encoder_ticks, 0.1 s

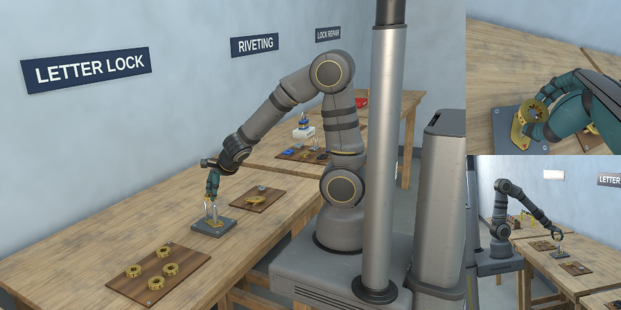R joints -12 -1 -3 135 -68 23 119, 457 19 123, 23 21 -95, 71 -70 2, 33, tips 13 15 104, 20 61 105, 6 60 105. Torso joints 566. Base. Camera -214 835 595, 55 -77 -32, -83 -56 -7
1910,2038,2018,3588,1278,2306,3404,33,13,15,104,20,61,105,6,60,105,566,0,0,2048

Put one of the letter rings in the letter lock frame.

1935,2042,1993,3593,1256,2259,3376,18,14,29,101,19,52,103,6,55,103,567,0,0,2048
